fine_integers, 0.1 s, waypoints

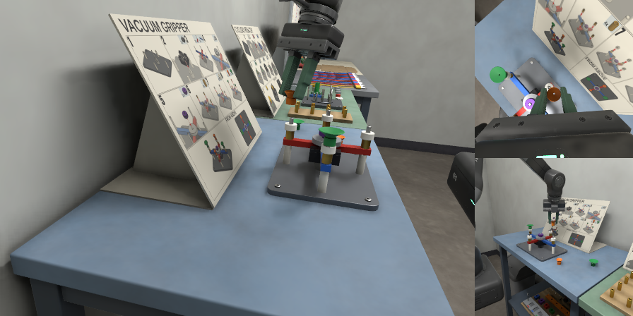R 520 65 151, 18 29 -94, 85 -53 0, 26. Camera 426 703 257, 27 -89 -36, -95 -31 5
52040,6533,15103,-25725,-14251,-4509,2629

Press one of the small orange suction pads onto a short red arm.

51323,8123,14102,-25684,-14247,-4509,2178
